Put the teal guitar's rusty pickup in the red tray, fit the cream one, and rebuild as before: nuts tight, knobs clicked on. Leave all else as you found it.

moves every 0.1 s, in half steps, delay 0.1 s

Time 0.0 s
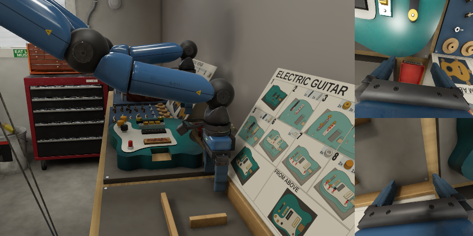C516 R527590423500600500484500599094e451506411 L509571530500600500484500599094e430512517

hold
R498484501 L485494500501500496500
R496460499 L463488501501500489500
R491446499 L439486505501500485500
R489440499 L422484504503500482500
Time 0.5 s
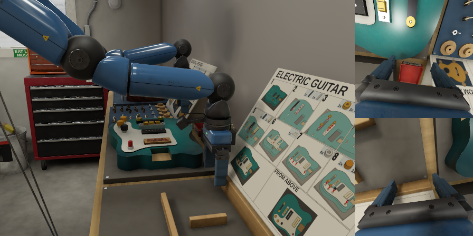C516 R526585423500600500484500599094e449510411 L504569530505600501484500599094e425518517

R487442504499500498500 L409486504503500484500
R475450514501502491500 L403492506502500487500
R457460524503502484500 L403498506501500489500
R437464533503502482500 L403500506501500491500
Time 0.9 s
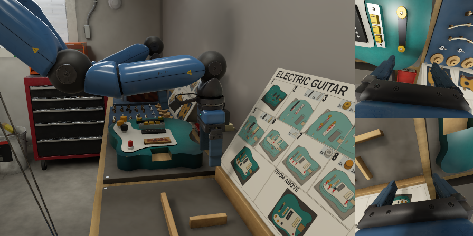C516 R522573425505600501485500599094e442517411 L485566531517598502484500599094e404534515

R424466539503504482500 L401500506501500491500
R415478542501504485500 L399500505501500491500
R408490542501504489500 L399500505503500491500
R407498543502504493500 L401500505503500491500
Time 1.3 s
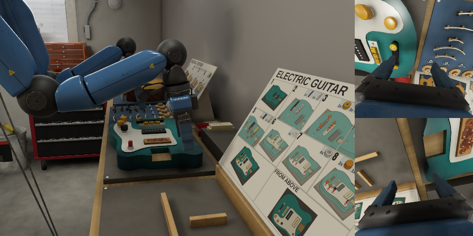C516 R505567434518598502488500599094e423532412 L463566532525597504484500599094e382543512

R407502545502502493500 L401500505501500491500
R407502543500502494500 L403500506501500491500
R407500543499504492500 L403500506501500491500
R408500542501504491500 L409500504501500491500
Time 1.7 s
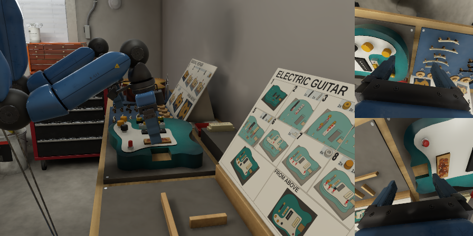C516 R484566443524597502490500599094e405540411 L441566534532595505485500599094e358545505

R408500542502502493500 L423500504502500493500
R408500542502502493500 L450498501501500496500
R408502542501504491500 L475500502
R411502543499504492500 L492502501
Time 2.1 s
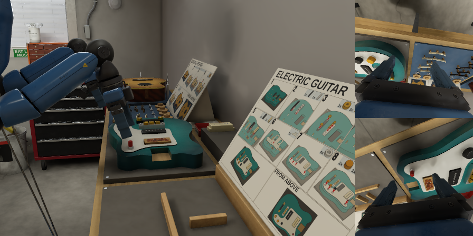C516 R464566452531595502492500600094e390544408 L427566534537593505485500599094e341542495

R411502543500502494500
R408500542502502493500 L501500502
R410500541502504493500
R419500536500504494500
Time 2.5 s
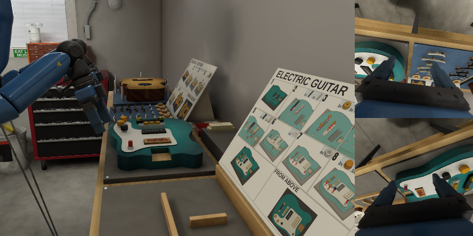C516 R444566462537593502495500600094e380545402 L426566534537593505485500599094e341542495

R436500529501502496500
R460500519501500497500
R481502512
R496500506500500500500
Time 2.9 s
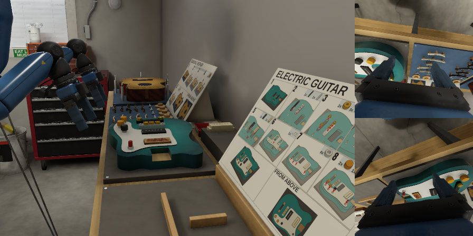C516 R431566467541591502497500600094e378545400 L426566534537593505485500599094e341542495

hold
R500500500
hold
B501500501
B508500506
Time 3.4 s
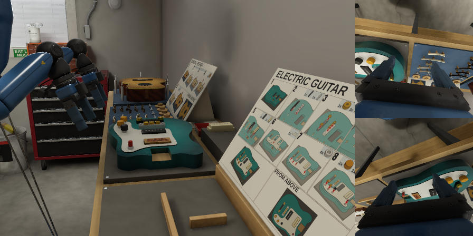C516 R431566467541591501497500600094e378545400 L426566534537593505485500599094e341542495

R500500500 B517501513
L504502501500500500500 B523501518
B523501518
B518501514
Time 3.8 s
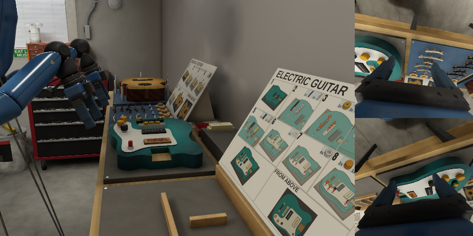C516 R437566472541591503492500600094e386545402 L430566539537593507480500598094e345542495

B509502507
B507505505
B513512510
B522521517
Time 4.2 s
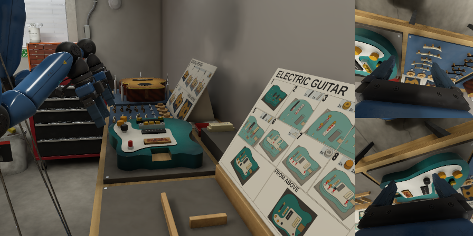C516 R442566477541591504490500599094e393545405 L432566543536593508478500598094e349542497

B529527522
B535530524
B536530525
B532528523
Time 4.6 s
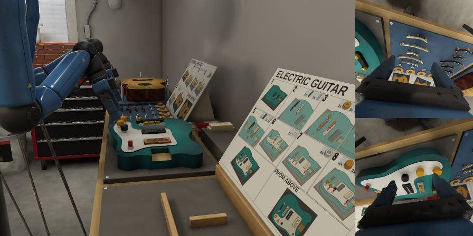C516 R451566498540591507483500599094e405545420 L437567563536593510471500596094e355542510

B525523519
B518517514
B509508507
hold
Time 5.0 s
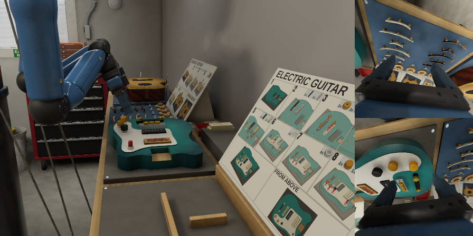C516 R455566514540591509478500598094e416545436 L438566579535593512466501594094e361542522

hold
hold
hold
hold
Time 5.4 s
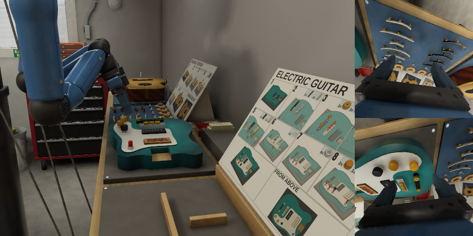C516 R456566513540591509478500598094e416545437 L438566577535593513466500594094e361542523

hold
R500494500e500494500 L500494500e500494500
R499480498e500480500 L499478498e500480500
R499464498e501466502 L499462498e500466500
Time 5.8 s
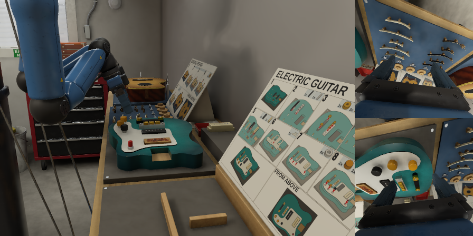C516 R456565514540591509478500598094e416545437 L438565578535593512466500594094e361542523

R499452498e501460504 L500452500e503460503
R500448500e501460504 L500450500e503460503
R501456502e501460502 L501456502e501460502
R501462502e500460500 L501460502e500460500
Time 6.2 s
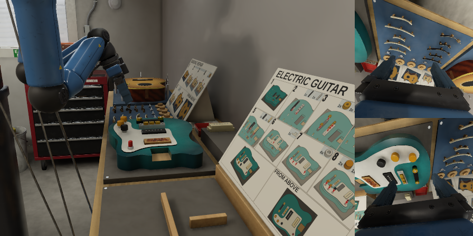C516 R456554513540591509478500597094e416537437 L438555578535593512466500594094e362534523

R500464500e499460498 L500462500e499460498
R499470498e498460494 L499470498e494458496
R499484498e498474494 L499486498e494472496
hold
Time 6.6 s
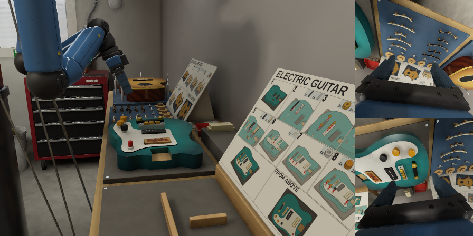C516 R456547513540591509478500598094e416528437 L438548578535593512466500594094e362525523

R500500500
hold
hold
R496516501499500509460
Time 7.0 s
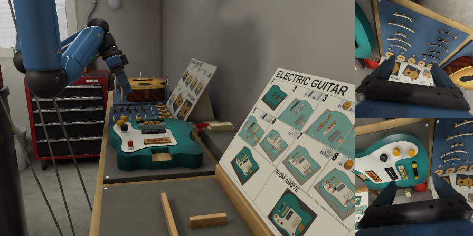C516 R456548513540591509478500598094e416527437 L438548578535593512466500594094e361523523

R492534501496502520460
R487550500494502527460
R485558500492502534500
R484562501493502536460
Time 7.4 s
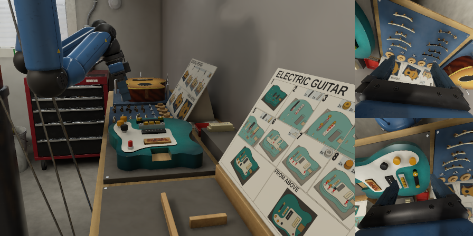C516 R453556513525597505479500598076e416527438 L438548578535593512466500594094e361523523

R485558500494502533471
R487542500495500525500
R492524501497500516500
R496512499499500509500
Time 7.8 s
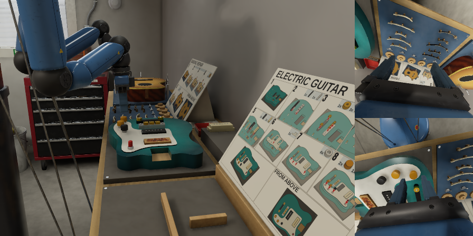C516 R451567514503600500480500598040e418526441 L438548578535593512466500594094e361523523

hold
R500502500
R500500500
hold
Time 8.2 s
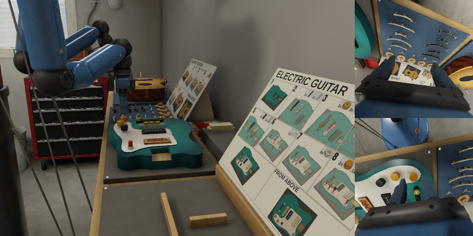C516 R450569514500600500480500598040e418526442 L438548578535593512466500594094e361523523

hold
hold
R500510500
R497522499
R497534499
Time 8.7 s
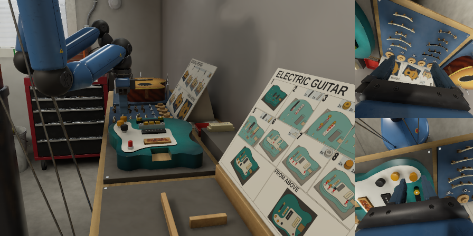C516 R450569514500600500480500598040e418526442 L438548578535593512466500594094e361523523

R500540500
R500526500
hold
R500500500
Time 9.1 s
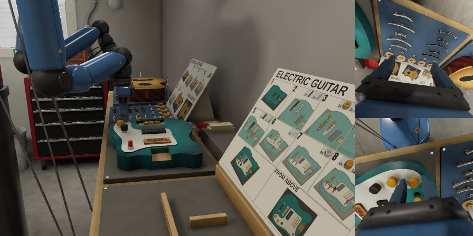C516 R450577513500600500480500598040e418526441 L438548578535593512466500594094e361524523

R500500500500500500476
hold
hold
hold
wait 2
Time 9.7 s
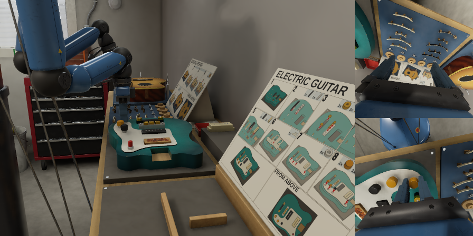C516 R450577513500600500480500598025e418526441 L438548578535593512466500594094e362523523

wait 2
R500488500
R500478500
R500474500
R503474497
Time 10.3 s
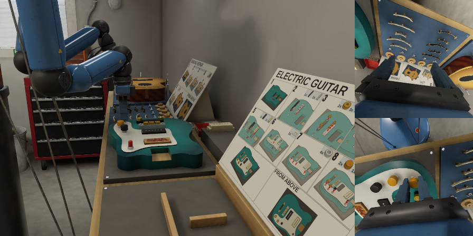C516 R450574513500600500480500598024e418526441 L438548578535593512466500594094e361523523

R515474481
R530476461
R546484439
R559492422
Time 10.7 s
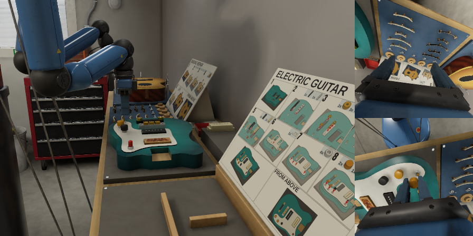C516 R454569509500600500480500598024e417527439 L438548578535593512466500594094e361523523

R564496417
R564500417
R564500417
R564500417
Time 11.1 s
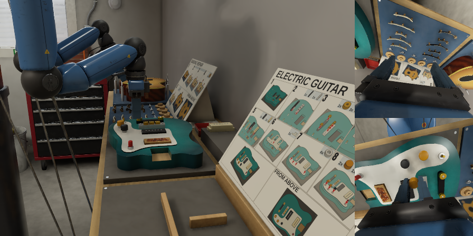C516 R467568492500600501480499598024e414527434 L438548578535593512466500594094e362523523

R564500417
R564500417
R565500416
R565500416
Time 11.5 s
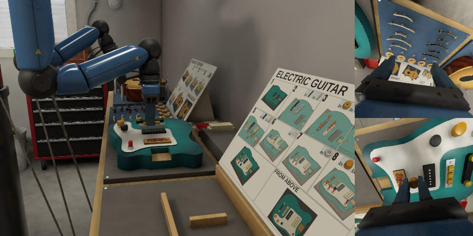C516 R481568473500600501480499598024e413526435 L438548578535593512466500594094e361523523

R564500418
R564500418
R565500416
R565500416
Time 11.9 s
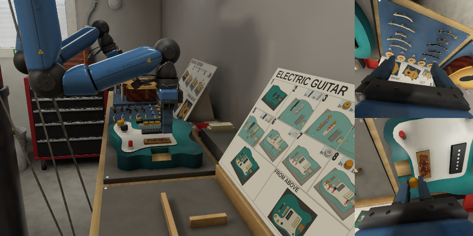C516 R495568455500600501480499598024e419527437 L438548578535593512466500594094e361523523

R565500416
R564502418
R558516427
R551534435
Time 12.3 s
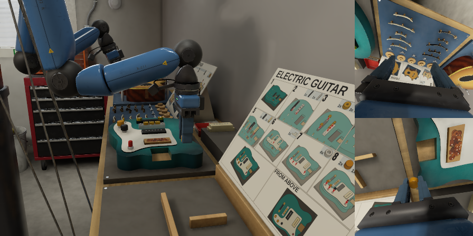C516 R509568437500600501480499598024e431525437 L438548578535593512466500594094e361523523

R536560455
R520582477
R508584491
R502572499
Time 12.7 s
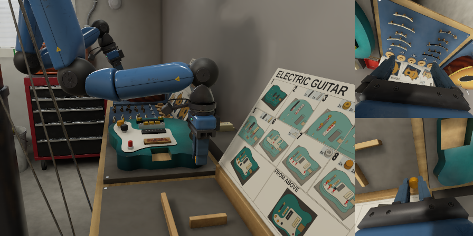C516 R517581427499600500480500598024e438524434 L438548578535593512466500594094e362524523

R501550502
R501528502
R500512500
hold
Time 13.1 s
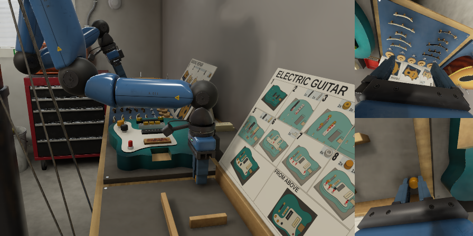C516 R517592426500600500480500598024e438524434 L438548578535593512466500594094e361523523

hold
hold
R500500500500500500511
hold
hold
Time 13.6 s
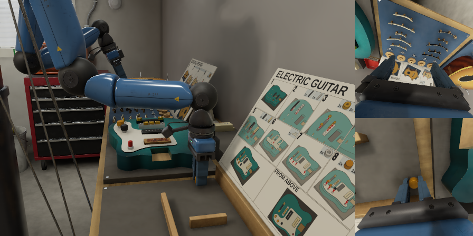C516 R517593426500600500480500598025e438524434 L438548578535593512466500594094e361523523

hold
R500484500
R500460500
R496434506
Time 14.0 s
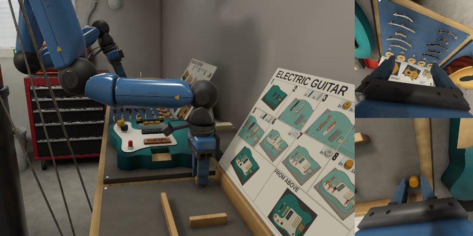C516 R517590426500600500480500598035e438524434 L438548578535593512466500594094e361524523

R489416512
R477416526501500502504
R458430545
R444454560
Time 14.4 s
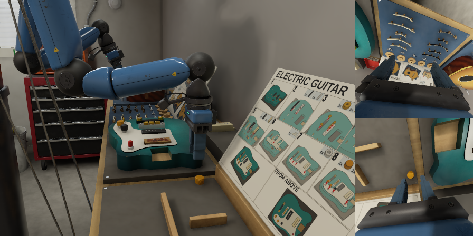C516 R514573431500600500480500598035e435525435 L438548578535593512466500594094e362523523

R434478569
R430494575
R430500577
R431502574
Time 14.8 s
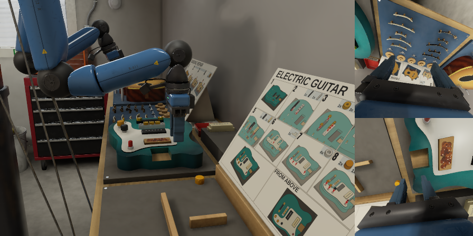C516 R499568446500600500480500598039e423526437 L438548578535593512466500594094e361524523

R431502574
R430502575
R430502575
R430502577
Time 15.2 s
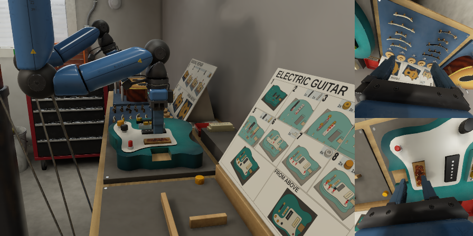C516 R484569462500600499480501598039e412526435 L438548578535593512466500594094e362524523

R430502577
R431502574
R431502574
R432500576
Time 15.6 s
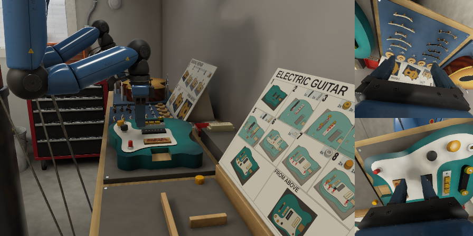C516 R469569479500600499480501598039e408526431 L438548578535593512466500594094e362524523

R430500577
R435502571
R442502563
R458502547
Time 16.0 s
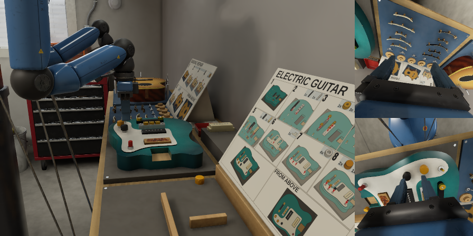C516 R455569495500600500480501598039e411526429 L438548578535593512466500594094e362524523

R477502526
R489500512
hold
R499500503
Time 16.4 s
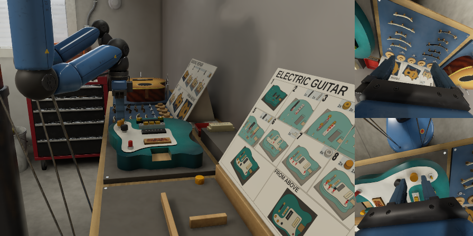C516 R450569500500600500480500598039e413526431 L438548578535593512466500594094e362524523

hold
hold
hold
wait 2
R499516498
